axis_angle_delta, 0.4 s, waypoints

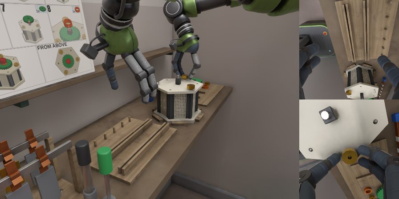R 527 16 142, 4 0 -100, 98 -20 4, 29, tips 0 -24 146, 12 23 147, -12 23 146. L 475 402 202, -3 -21 -98, 99 -14 0, 99, tips 0 59 146, 12 -58 147, -12 -57 147. Base. Camera 175 740 351, 55 -75 -36, -81 -58 -3

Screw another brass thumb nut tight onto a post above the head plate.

right position: 0.1 -0.2 0.1; rotation: 0.00 0.00 1.00 60.7; thumb: 0.0 -0.1 0.0; index: 0.0 0.0 0.0; middle: 0.0 0.0 0.0
left position: 0.0 0.0 0.0; rotation: -0.15 -0.99 0.03 0.1; gripper: 10.0; thumb: 0.0 0.0 0.0; index: 0.0 0.0 0.0; middle: 0.0 0.0 0.0
base: 0.0 0.0 0.0
